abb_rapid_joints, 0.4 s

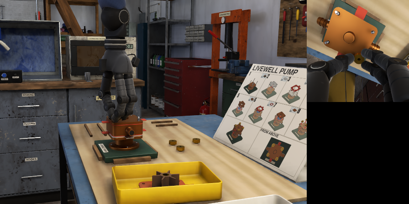R joints 124 19 -118 132 -58 14 -84, 528 -10 138, 0 0 -100, 23 -97 0, 14, tips 0 -19 177, 15 16 177, -15 19 178. Torso joints 657. Base. Camera 152 -927 331, 47 87 -16, 88 -47 1
MoveAbsJ [123.6,18.8,-117.9,131.6,-57.6,13.6,-84.4], vmax, fine, tool0;
g_MoveTo 14.3;
Set_thumb [0.0,-19.3,176.7];
Set_index [15.2,16.2,176.8];
Set_middle [-15.2,18.7,177.6];
Set_torso [656.8];
Set_base [0.0,0.0,0.0];

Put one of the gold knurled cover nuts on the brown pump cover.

MoveAbsJ [122.2,19.5,-116.1,131.7,-59.9,13.1,-40.3], vmax, fine, tool0;
g_MoveTo 0.1;
Set_thumb [0.0,-14.6,175.2];
Set_index [15.2,14.8,176.2];
Set_middle [-15.2,15.7,177.0];
